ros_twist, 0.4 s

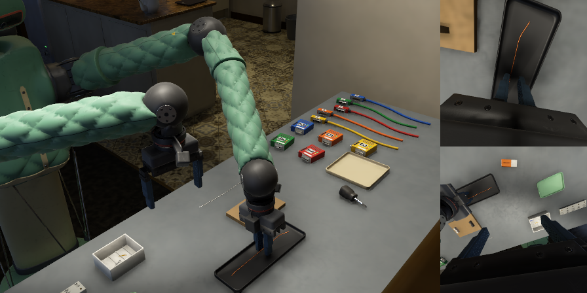R 878 172 243, 0 0 -100, 0 -100 0, 110. L 955 367 18, 10 1 -100, 98 15 10, 18. Camera 1558 -183 807, -70 50 -51, 59 80 -3

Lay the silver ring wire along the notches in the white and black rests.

right_twist: {linear: {x: 0.001, y: 0.000, z: -0.001}, angular: {x: 0.00, y: 0.00, z: 0.00}}
right_gripper: {position: 0.110}
left_twist: {linear: {x: -0.028, y: 0.008, z: 0.101}, angular: {x: 0.00, y: 0.00, z: 0.00}}
left_gripper: {position: 0.018}
